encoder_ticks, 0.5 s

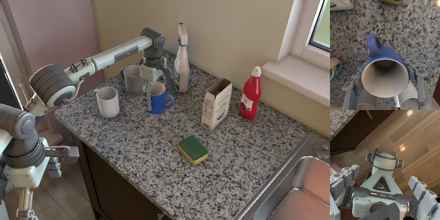R joints 155 14 -100 86 -27 102 -107, 333 29 1142, 0 0 -100, 0 -100 0, 116. L joints 143 7 127 69 26 83 100, 513 534 989, 0 0 -100, -46 -89 0, 74. Torso joints 228. Camera 615 -332 1781, -5 72 -70, 100 7 0
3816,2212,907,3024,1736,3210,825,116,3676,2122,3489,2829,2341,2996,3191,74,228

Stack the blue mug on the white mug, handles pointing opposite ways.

3817,2213,907,3024,1736,3210,825,116,3774,2099,3398,2882,2313,3054,2951,65,228
